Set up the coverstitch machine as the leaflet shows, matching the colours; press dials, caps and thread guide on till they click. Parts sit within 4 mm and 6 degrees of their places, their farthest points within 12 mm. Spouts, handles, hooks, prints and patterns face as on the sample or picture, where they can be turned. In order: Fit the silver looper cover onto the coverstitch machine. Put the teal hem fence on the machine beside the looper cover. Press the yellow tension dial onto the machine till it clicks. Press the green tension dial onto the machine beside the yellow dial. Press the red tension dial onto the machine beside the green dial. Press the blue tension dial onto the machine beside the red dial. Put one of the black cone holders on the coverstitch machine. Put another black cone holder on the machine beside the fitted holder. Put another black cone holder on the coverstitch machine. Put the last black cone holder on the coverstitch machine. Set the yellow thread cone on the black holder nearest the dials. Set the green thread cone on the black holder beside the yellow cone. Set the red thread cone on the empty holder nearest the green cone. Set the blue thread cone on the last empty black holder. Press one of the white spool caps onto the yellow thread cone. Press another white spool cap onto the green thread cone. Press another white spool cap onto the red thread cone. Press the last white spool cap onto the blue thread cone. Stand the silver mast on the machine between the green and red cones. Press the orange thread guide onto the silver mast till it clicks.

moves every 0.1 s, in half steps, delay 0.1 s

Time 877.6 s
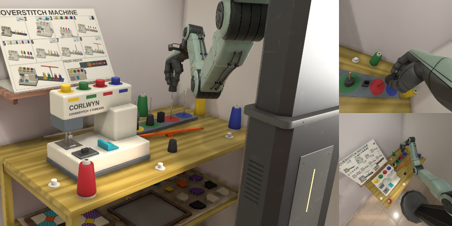C518 R511606681500600499457501590022t519535648i531575650m507576650r487552568e538581577

R500524500
R500534500
R500550500
R500562500
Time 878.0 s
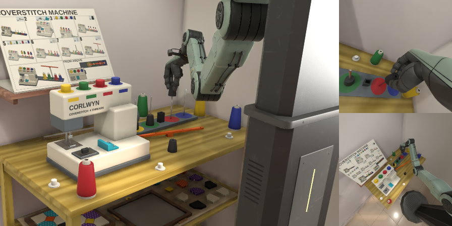C518 R511613681500600499457501590022t519535648i531575650m507576650r487552568e539583575

R498570499
R498574499
R500572500
R500564500
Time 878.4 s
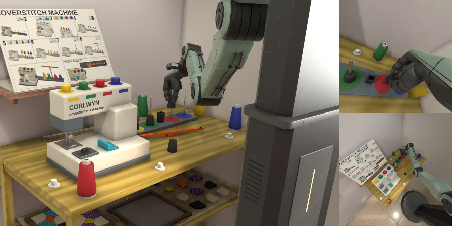C518 R511627681500600499457501590022t519535648i531575650m507576650r487552568e539586573

R501548498
R501532498
R500518500
R500510500
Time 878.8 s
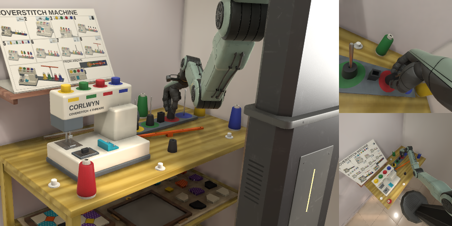C518 R511639681500600499457501590022t519534648i531575650m507576650r487552568e539588571

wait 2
Rt500508499i499496499m500497499
Rt501500500i500499500m500499500
Rt500499500i500501500m500501500
hold
